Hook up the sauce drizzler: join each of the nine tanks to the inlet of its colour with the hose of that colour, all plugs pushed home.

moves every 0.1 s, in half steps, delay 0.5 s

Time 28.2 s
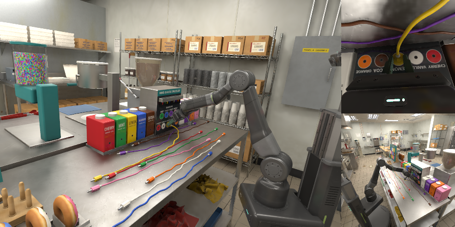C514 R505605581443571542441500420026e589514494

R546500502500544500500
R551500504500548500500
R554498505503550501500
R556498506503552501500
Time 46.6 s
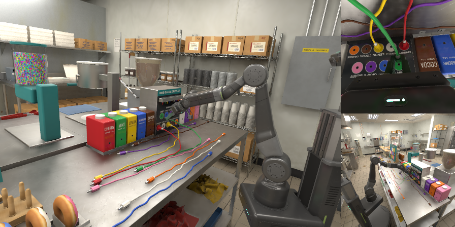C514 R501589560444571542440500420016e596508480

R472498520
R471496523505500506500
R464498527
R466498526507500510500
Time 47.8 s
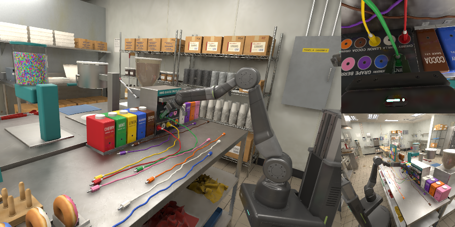C514 R493587565445573540441500419016e589512485

R502498499500500500511
hold
hold
hold
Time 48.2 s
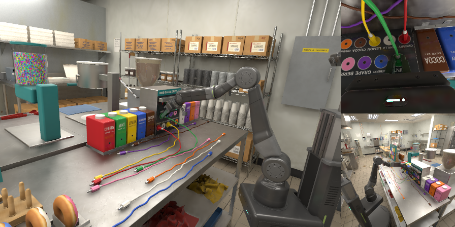C514 R493587565445574540441500419016e590511484

hold
hold
R505496497
R513484491
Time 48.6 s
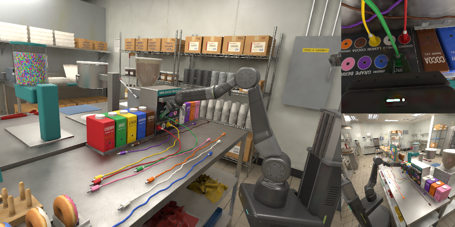C514 R493587565445574540441500419016e590511484

R527472487501502502500
R550472498503512501500
R569482517502522499500
R583498542500532500500
R593510561500540500500
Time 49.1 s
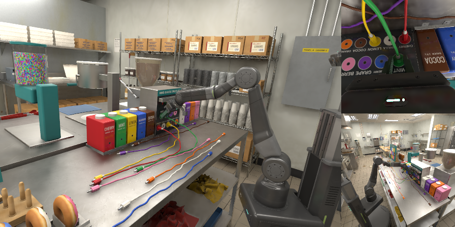C514 R494587565445574540441500419027e591510483

R594516574500544500500
R593518581501546502500
R591518585503546501500
R587518586502548499500
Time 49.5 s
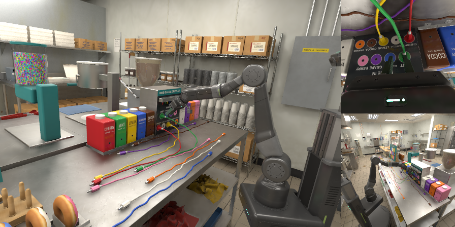C514 R506582567450573547432500427027e599507481

R587518586502548499500
R585518587503548501500
R585518587503548501500
R585518587502546499500
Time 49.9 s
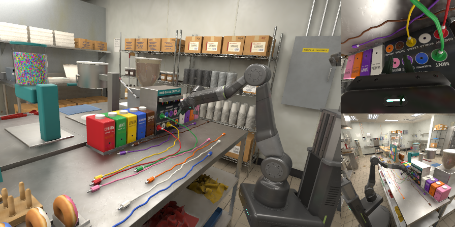C514 R524586582465573559414499450027e600507484

R584518588502546499500
R580518590502548499500
R578518591502548499500
R578518591502546499500
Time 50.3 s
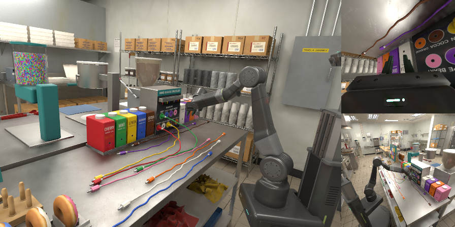C514 R543590601488572568401500484027e598511493

R578518591502546499500
R576516587502546499500
R566514575502540499500
R552510557502530499500
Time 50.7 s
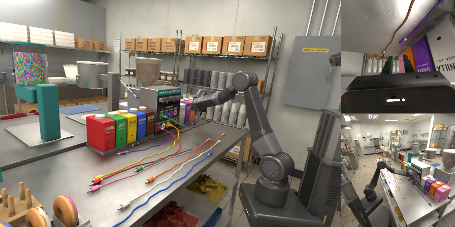C514 R563595624517572568403500524027e594521512

R530504530502516499500
R511500508502506499500
hold
hold
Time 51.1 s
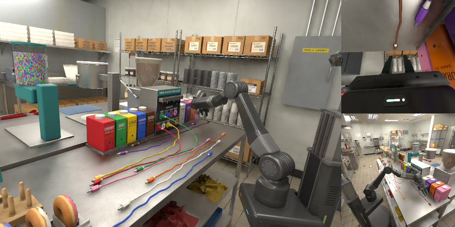C514 R578599642537571559415500553027e591533526

R503520501
R504544504
R505556506500502500500
R506552504
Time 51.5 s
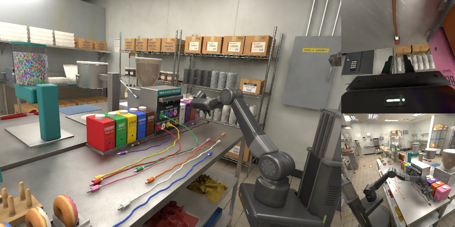C514 R586601650546571554424500565027e591542535

R505544502
R504530500
R502514499
hold
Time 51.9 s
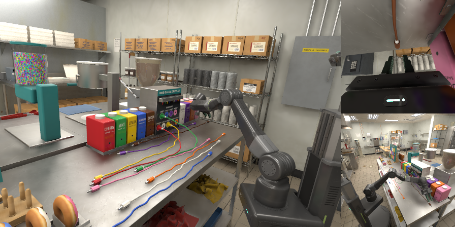C514 R586606651546571554424500565027e590543536

hold
R501498497500500500473
hold
hold
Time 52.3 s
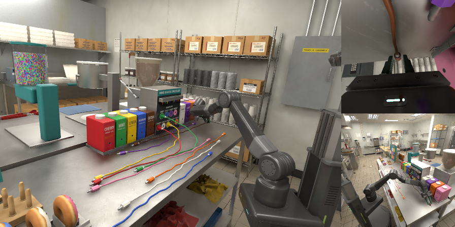C514 R587616652546571553425500566027e590547539

hold
hold
hold
hold
hold
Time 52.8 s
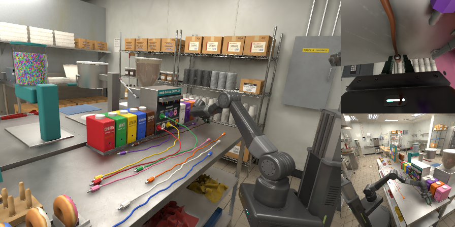C514 R587616652547571553425500566016e589547539

R501468497
R498438492500496500500
R488414481500488500500
R477404471500478500500
R464406458500466500500
R456420446500456500500
R450442440501452502500
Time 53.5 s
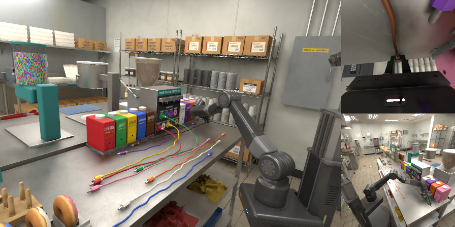C514 R587614652547571553425500566016e590547538

R447464437499450503500
R446482435498450501500
R445492433500450500500
R442498433500450500500
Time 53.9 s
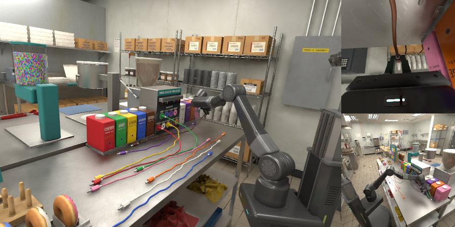C514 R581595646537571560415500552016e593533528

R441498431500450500500
R441500429498450501500
R440502427498450501500
R436510424500450500500
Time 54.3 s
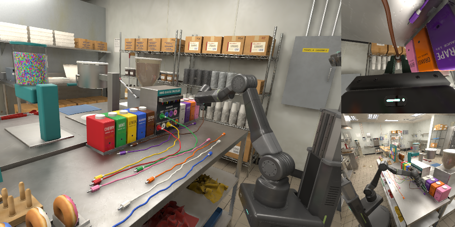C514 R568586631508571570401500512016e599517508

R434518421500450500500
R433526417498450501500
R429532415498452501500
R427540415500454500500
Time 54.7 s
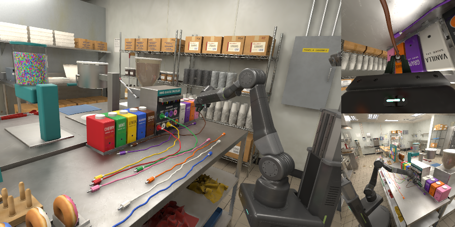C514 R556586618485571569402500478016e602512500

R431546423499460498500
R440550445499472498500
R451552468500482500500
R467544492
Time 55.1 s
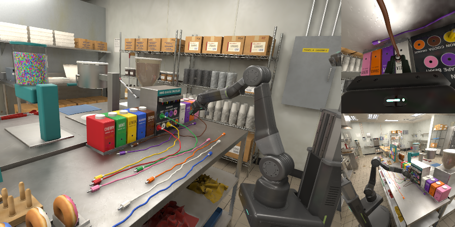C514 R542590601460570558418500443016e604509492

R478534506
R489516505
hold
R503496496
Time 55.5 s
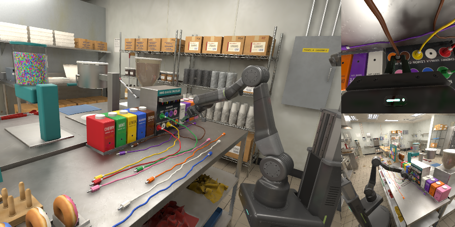C514 R525601585445571544438500421016e599510493

hold
hold
hold
R492494506500498500500
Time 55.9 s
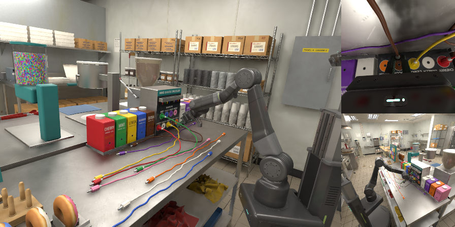C514 R521608585444571543440500420016e595513496

R484490512
R480492514
R478492515
R478494515
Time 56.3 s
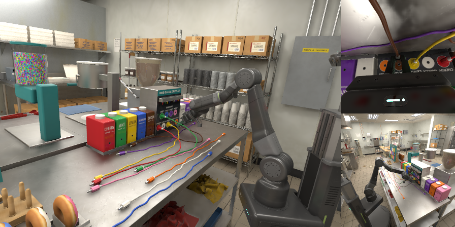C514 R521608585444571543440500420016e595513496

R480496514501500502500
R477498516503500505500
R472498520505500506500
R472498520505500506500
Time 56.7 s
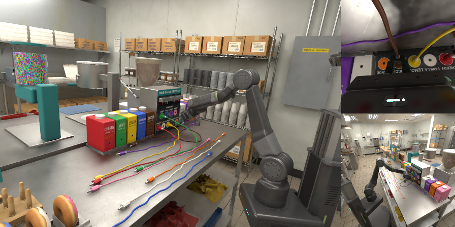C514 R517607588443571542441500420016e594514497

R466498526505500506500
hold
hold
R479498517
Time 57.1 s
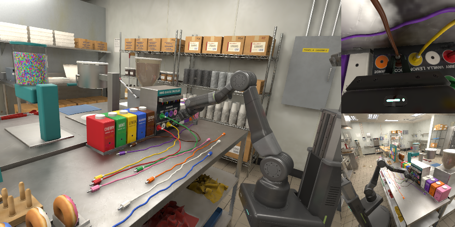C514 R514606591442570542441500419016e591516500

R487498511504500504500
R496498504503500501500
R502498499502500499500
R501498497
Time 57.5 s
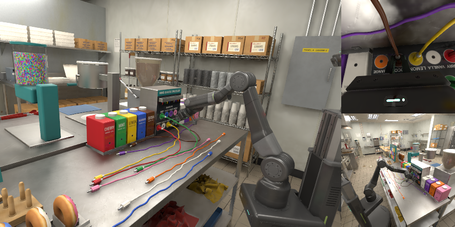C514 R513606591443571541441499419016e590517501

hold
hold
R502498499500500500511
hold
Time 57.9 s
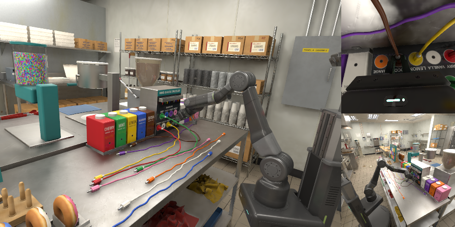C514 R513606591443571541441500419016e590517500

hold
hold
hold
hold
R507490492
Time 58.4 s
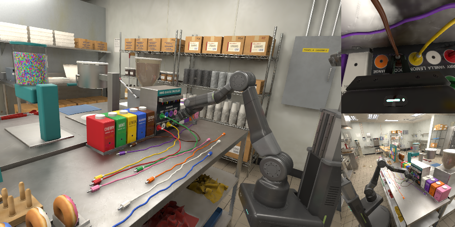C514 R513606591443571542441500419016e590516500

R519478484500502500500
R532470475500508500500
R541468466500516500500
R545478464500526500500
R542490468500532500500
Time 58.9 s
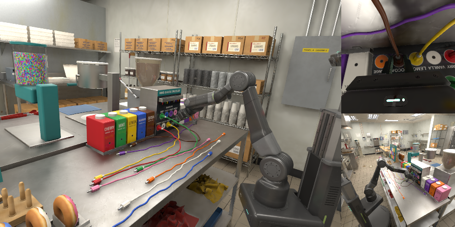C514 R513606591443571542441500419027e590516500

R538496468500532500500
R538498468500534500500
R537498466501536502500
R537500466501536502500
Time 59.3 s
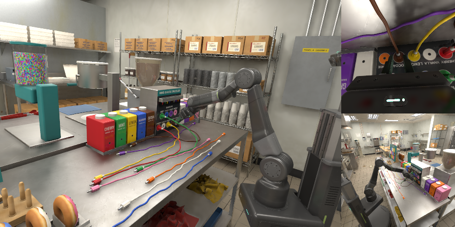C514 R519601586446571545436500423027e596512494

R544500463500540500500
R550498457500548500500
R554498456503550501500
R554498456503550501500
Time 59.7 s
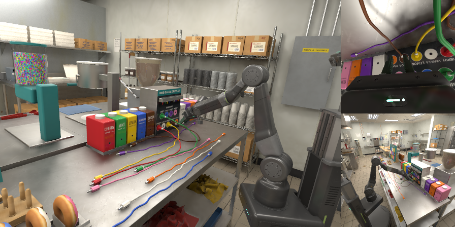C514 R528600580459571557419500441027e600508486

R555500453500552500500
R555500453498552501500
R555500453498550501500
R555502453499550498500
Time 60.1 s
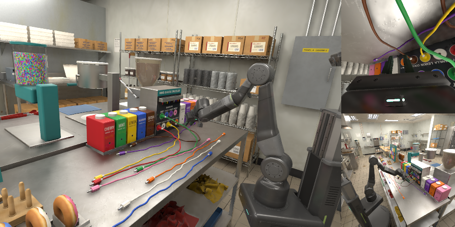C514 R538600571479571567405500469027e603506481

R555502453499552498500
R554502451498550501500
R548502456498544501500
R539502465499536498500
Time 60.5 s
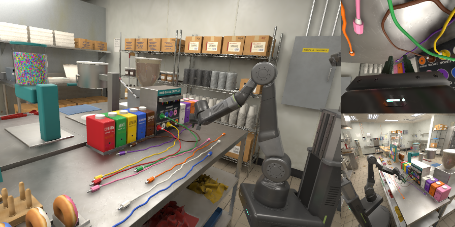C514 R551600560508570570401499512027e604504474

R522502478499522498500
R509500491498510501500
hold
hold
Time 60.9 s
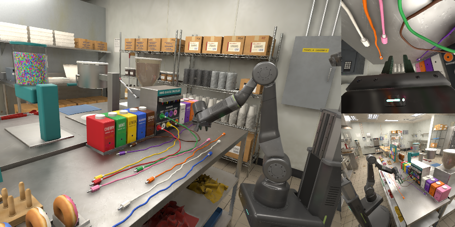C514 R561600551531570564410500544027e604504473

hold
hold
hold
R500500500
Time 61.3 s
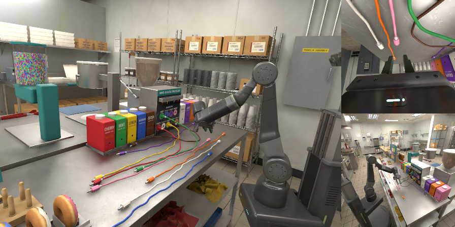C514 R567600546542571557419500559027e603504472

hold
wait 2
R505522502494500492500
R509544505490500485500
R510554506490500485500
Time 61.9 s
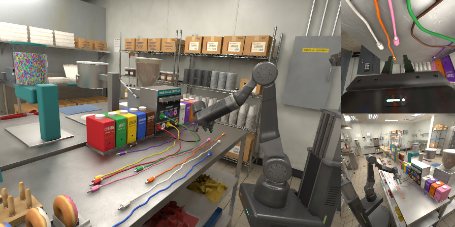C514 R567601546542571557420500559027e603504472

R509552505492500488500
R505542502495500494500
R503530501
R502514499
hold
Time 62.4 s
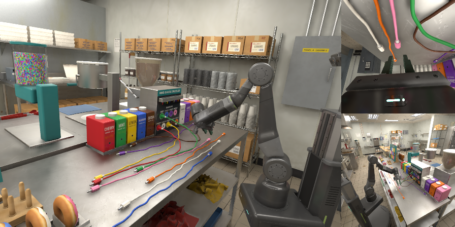C514 R568606547546570554420507559027e598506475

hold
R502500499500500500473
hold
hold
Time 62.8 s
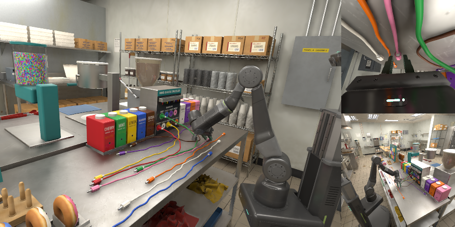C514 R569615548550570551420514559027e591510480

hold
R502498499
hold
hold
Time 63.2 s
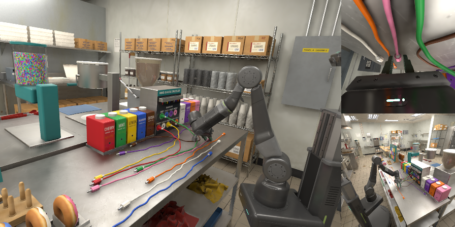C514 R569616548550570551420514559026e590510480

hold
R503470501
R503440505501498502500
R503416521501488502500
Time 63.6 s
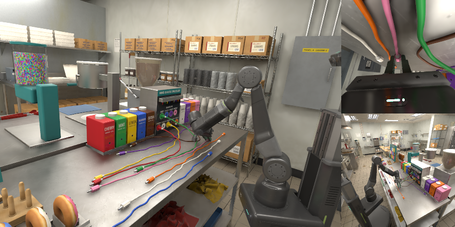C514 R569616548550570551420514559016e590510480

R506406539501478502500
R507410564502468504500
R509424582504458503500
R510444593504452503500
R510464598502450504500
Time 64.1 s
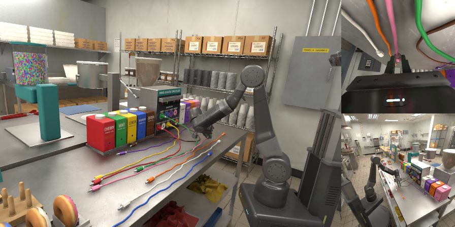C514 R569607549549570552419514557016e598506477

R510482602503450505500
R508496603503450505500
R507502606500448504500
R509502605500448504500
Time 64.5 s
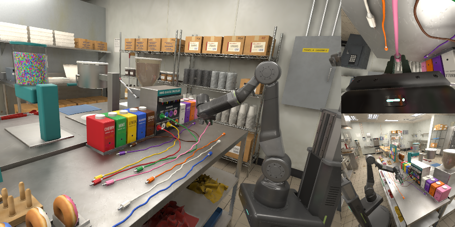C514 R570589565531571563407511534016e611503474

R509500596501456506500
R508502585500464504500
R508506579499466503500
R508510581499464503500
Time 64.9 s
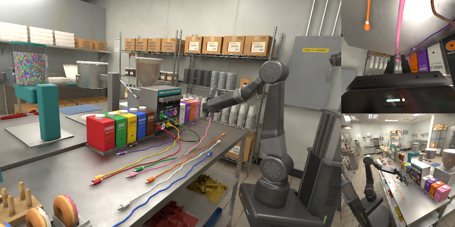C514 R572586585507571570400509501016e615503477

R508514585499462503500
R508520594499460503500
R511526604499458503500
R511530608499458503500
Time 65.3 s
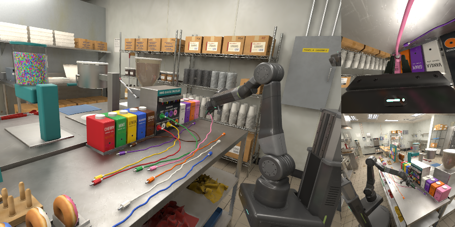C514 R574586606481571568405505468016e614505488

R510534607499464503500
R504540594499472503500
R494546574501482502500
R486542549503490501500
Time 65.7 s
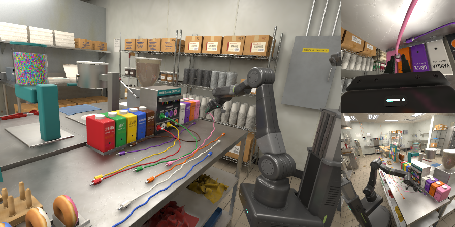C514 R576590626461571559418502443016e614512506

R482536527
R486524512500500500500
R493510504
hold
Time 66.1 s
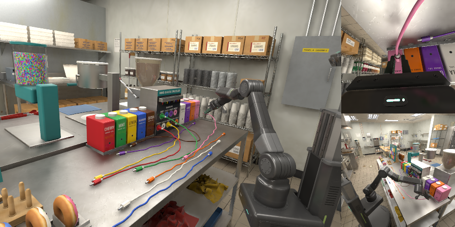C514 R578598650446571545436500423016e615530533

hold
hold
hold
R501496497
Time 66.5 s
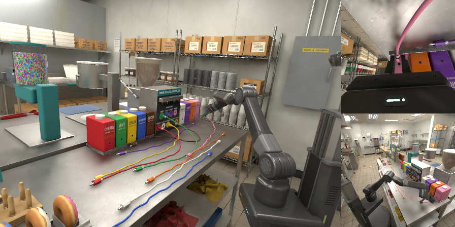C514 R575607658444571542440500420016e613540542

hold
hold
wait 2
R491492504500498500500
R481486512
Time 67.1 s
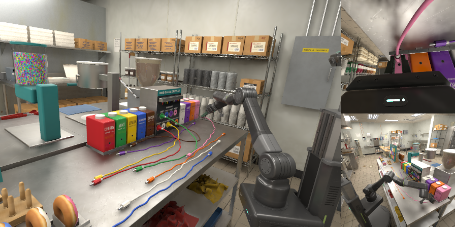C514 R575606658444571543440500420016e613540542

R476488514499498498500
R478492513
R478494515
R478496515503500501500
R477498516504500503500
R471496519505500506500
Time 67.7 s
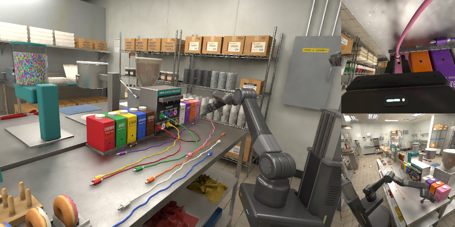C514 R573605659443571542440500420016e612542543

R470496521505500506500
R467496523506500508500
R467496523508502507500
R473496518
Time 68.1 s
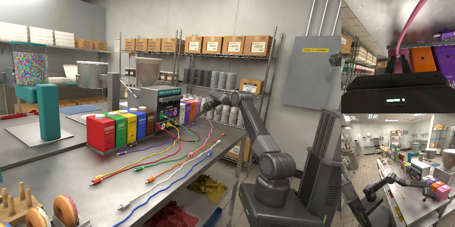C514 R568604663444572541441500419016e609547546

R480496514506502504500
R488496508505502502500
R495498503504502500500
R499498498502500499500
